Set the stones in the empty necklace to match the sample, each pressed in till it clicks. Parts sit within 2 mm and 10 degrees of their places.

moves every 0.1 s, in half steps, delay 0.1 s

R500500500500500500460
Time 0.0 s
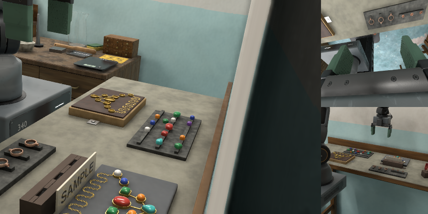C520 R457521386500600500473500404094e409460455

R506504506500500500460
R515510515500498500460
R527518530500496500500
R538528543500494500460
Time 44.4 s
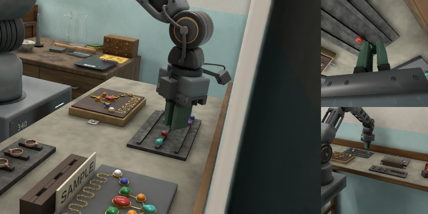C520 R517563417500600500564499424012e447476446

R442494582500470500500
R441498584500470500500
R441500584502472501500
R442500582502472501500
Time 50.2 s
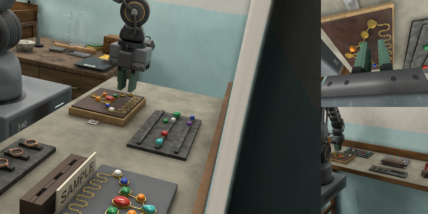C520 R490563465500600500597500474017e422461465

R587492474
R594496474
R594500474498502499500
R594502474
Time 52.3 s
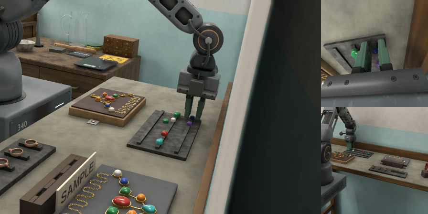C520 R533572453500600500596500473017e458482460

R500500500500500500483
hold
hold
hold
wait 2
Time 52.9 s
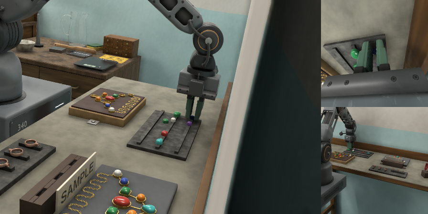C520 R533572453500600500596500473011e458482460

hold
hold
R500488500
R497474501500504500500
R483462507500514500500
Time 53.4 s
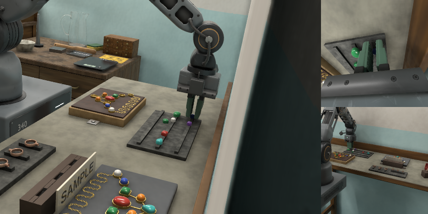C520 R533571453500600500596500473010e458482460

R466458513500524500500
R446464521500530500500
R433476527502532501500
R427488529501534503500
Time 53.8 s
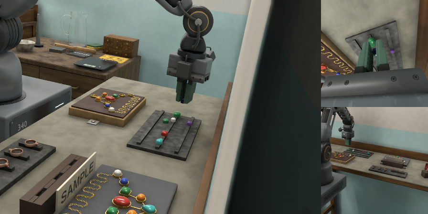C520 R524563457501600500590499456010e450475461

R427494529499536502500
R427498529500534500500
R427500529500534500500
R426502531500534500500
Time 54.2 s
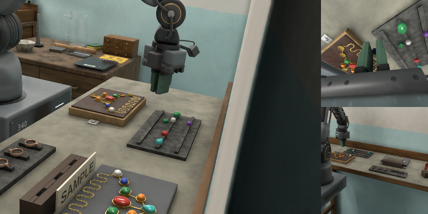C520 R508562463501600500575499434010e437467464

R427502529500534500500
R431504526501532503500
R439508524501528503500
R455512519500520500500
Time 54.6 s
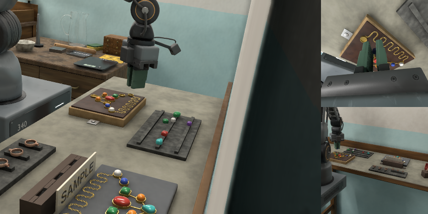C520 R493562469500600500556500417010e425462465

R472514510500512500500
R486510504
R497502501500502500500
hold
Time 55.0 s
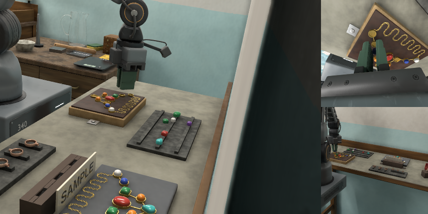C520 R487565471500600500549500413010e421461466

hold
R503514499
R504526500
R503528499
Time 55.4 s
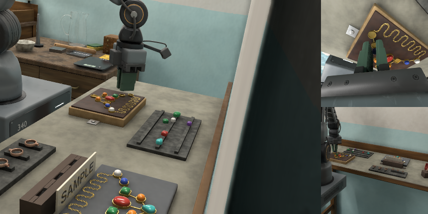C520 R488567471500600500549500413010e422462466

R500522500
R500520500
R503526499
R503526499
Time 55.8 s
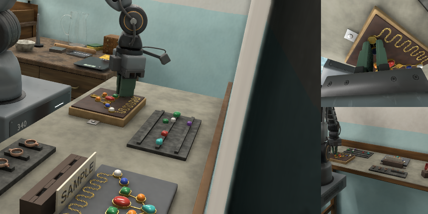C520 R487570472500600500549500413010e425462466

R503524499
R503514499
R503504499
R503502499
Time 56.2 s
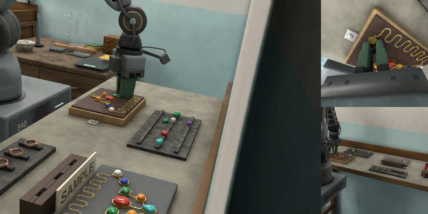C520 R487570471501600500549500413010e425462466

hold
hold
R503500499499500502510
R503500499499500502507
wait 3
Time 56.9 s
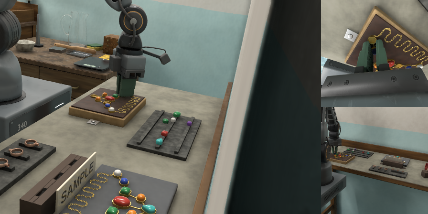C520 R488570471500600500549500413011e425462466

R500498500
R500496500
R500494500
R500488500
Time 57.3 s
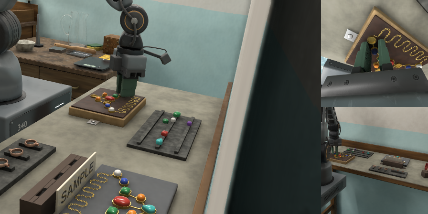C520 R488569471500600500549500413017e425462466

R504480497
R522472480
R543468462
R564476446
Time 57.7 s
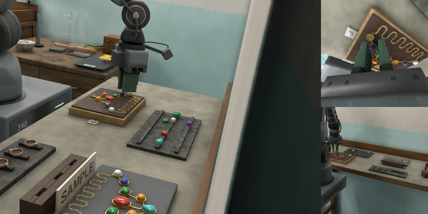C520 R490565470500600500549500413017e424462466

R577488435
R582498429
R579502429
R573506437501500498500
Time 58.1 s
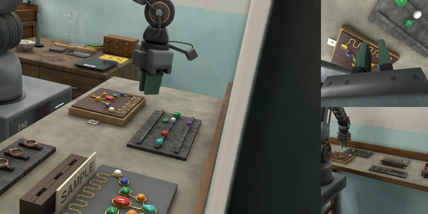C520 R505562456499600500549500413017e434466462

R561510447
R543514462
R526516478
R512510491
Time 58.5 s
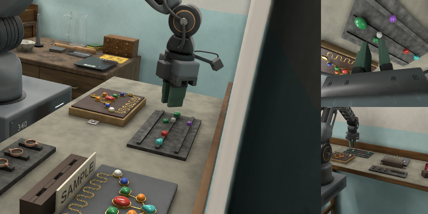C520 R518564445500600501549501413017e445472457

hold
hold
hold
R499522502
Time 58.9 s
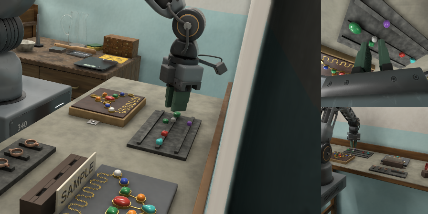C520 R520565443500600500549500413017e447473456

R499540502
R500538500
R500524500
R500510500
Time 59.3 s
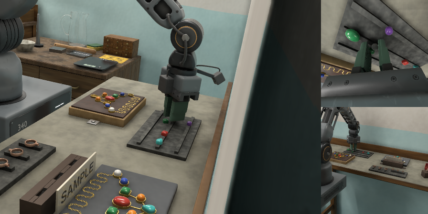C520 R520572444500600500549500413017e449475456

hold
R500500500
hold
R500500500500500500483
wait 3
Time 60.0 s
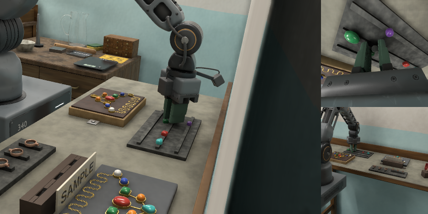C520 R520572444500600500549500413014e450476456

hold
hold
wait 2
R500486500
R496470503
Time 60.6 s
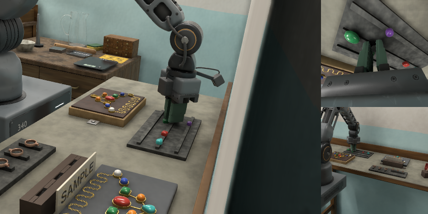C520 R520572444500600500549500413010e450476456

R483458518
R467456536
R447464555
R432478570
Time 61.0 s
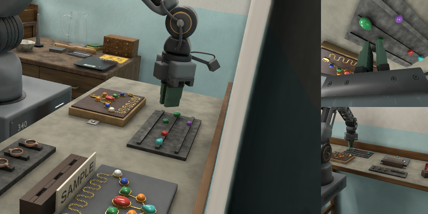C520 R515563449501600500549500413010e444471458

R426492578
R426500578
R432506570
R442508560
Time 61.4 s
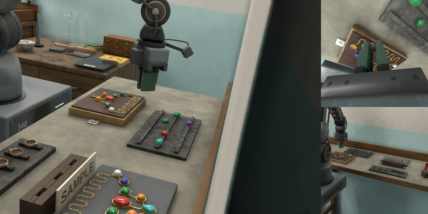C520 R499562466501600500549500413010e430464464

R461512543
R477516526
R490512510
hold
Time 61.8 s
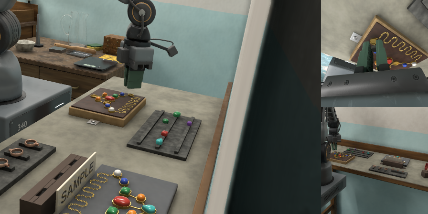C520 R492564474500600500549500413010e425462467

R500500500
hold
R500502500
R500512500
R498524499
R500526500
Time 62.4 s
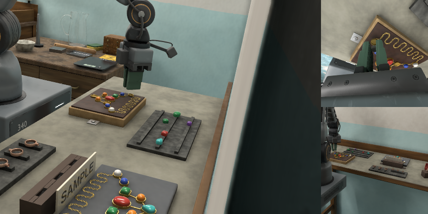C520 R491566474500600500549500413010e425463467

R500522500
R500522500
R498524499
R498526499499500502500
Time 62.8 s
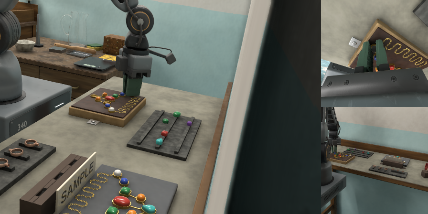C520 R492570474501600500549500413010e428463467

R498522499
R498514499
R498504499
R498502499
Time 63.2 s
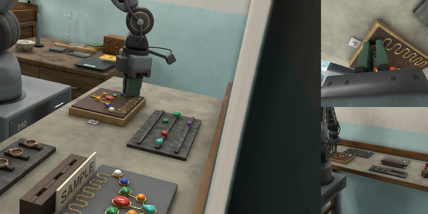C520 R492570474501600500549500413010e428463467

hold
hold
R498500499499500502510
R498500499500500500507
hold
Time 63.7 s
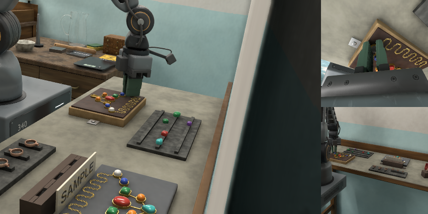C520 R492570474500600500549500413010e428463467

hold
hold
R500498500
R500496500
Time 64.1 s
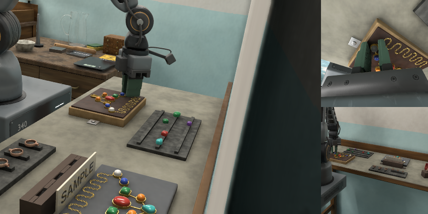C520 R491570474500600500549500413017e428463467

R500494500
R500488500499500502500
R502480496499502502500
R512472482497508505500
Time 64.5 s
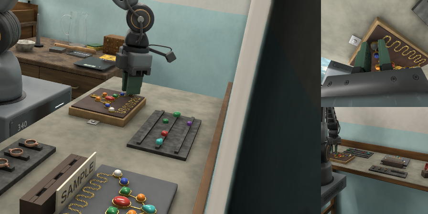C520 R491568474500600500549500413017e427463467

R525468461494514511500
R540476440494520515500
R550488425492522519500
R556496419492524519500
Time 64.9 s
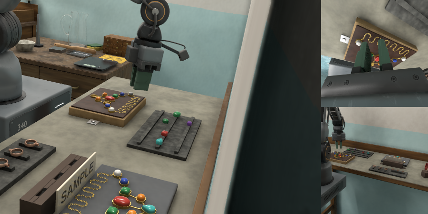C520 R498562464491600497538500408017e430464465

R553502419492524519500
R545506429495522518500
R539512441497518514500
R525516461497512510500
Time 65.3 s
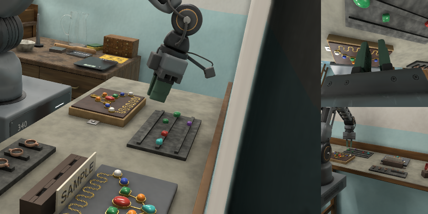C520 R509562448476597495522501402017e445472460

R514518478497506505500
R507512492
hold
R500500500
